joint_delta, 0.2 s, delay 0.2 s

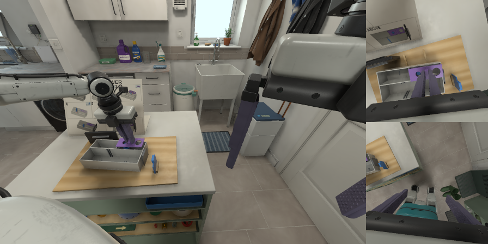R joints 131 20 -87 104 -48 97 -93, 303 -33 324, 0 0 -100, 0 -100 0, 128. L joints -11 102 7 114 95 -74 51, 394 436 99, 13 0 -99, 41 -91 5, 11. Torso joints 373. Base. Camera 147 42 496, 70 38 -60, 48 -88 0

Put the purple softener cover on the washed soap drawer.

L490503503498500507500490 B500500500
